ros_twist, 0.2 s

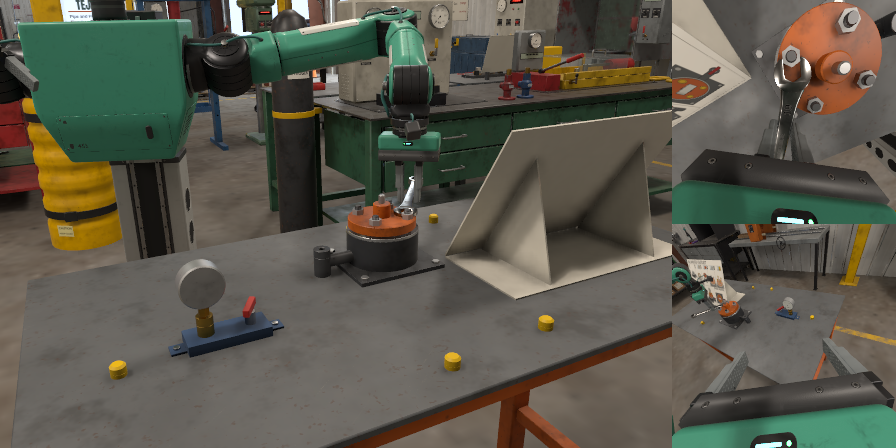R 444 -81 336, 47 70 -53, 82 -58 -4, 110. L 383 604 104, 0 1 -100, -33 -94 -1, 20. Base. Camera 1394 374 426, -94 8 -35, 9 100 -2

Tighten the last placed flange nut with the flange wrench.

right_twist: {linear: {x: 0.000, y: 0.000, z: 0.000}, angular: {x: 0.00, y: 0.00, z: 0.00}}
right_gripper: {position: 0.110}
left_twist: {linear: {x: 0.000, y: 0.000, z: 0.000}, angular: {x: 0.00, y: 0.00, z: 0.00}}
left_gripper: {position: 0.000}
cmd_vel: {linear: {x: 0.000, y: 0.000}, angular: {z: 0.00}}
